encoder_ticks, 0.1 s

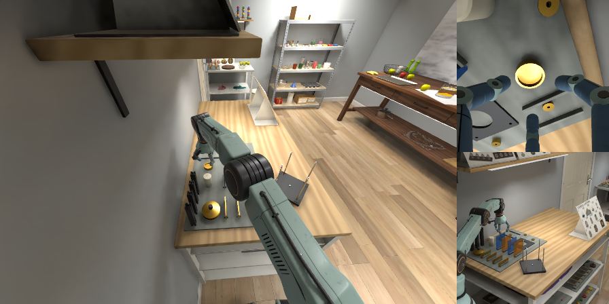R joints -23 60 33 -7 71 -5, 665 271 79, 16 0 -99, 86 49 14, 64, tips 0 -40 147, 35 20 147, -35 20 147. Torso joints 260. Base. Head -5 41. Camera 57 203 657, 75 -6 -66, -8 -100 0
1785,2727,2421,1963,2856,1992,64,0,-40,147,35,20,147,-35,20,147,260,0,0,2048,1997,2519

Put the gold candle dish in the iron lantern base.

1785,2726,2430,1963,2847,1992,64,0,-40,147,35,20,146,-35,20,147,260,0,0,2048,1997,2519
